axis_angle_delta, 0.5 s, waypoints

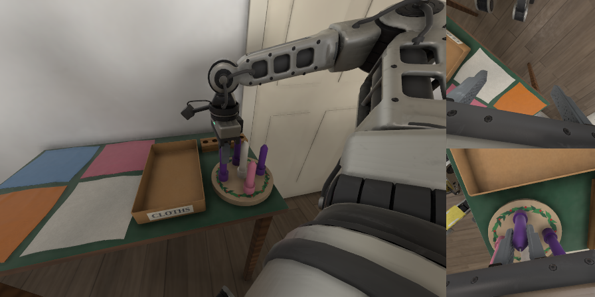R 346 -287 851, 0 0 -100, 88 -48 0, 21. L 366 170 1005, 0 0 -100, 0 100 0, 110. Base. Head -43 36. Camera 104 -60 1115, 60 -55 -58, -68 -73 0

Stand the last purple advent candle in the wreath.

right position: 0.0 0.0 -1.7; rotation: 0.45 -0.84 -0.29 0.1; gripper: 1.6
base: 0.0 0.0 0.0
head: 0.1 0.1
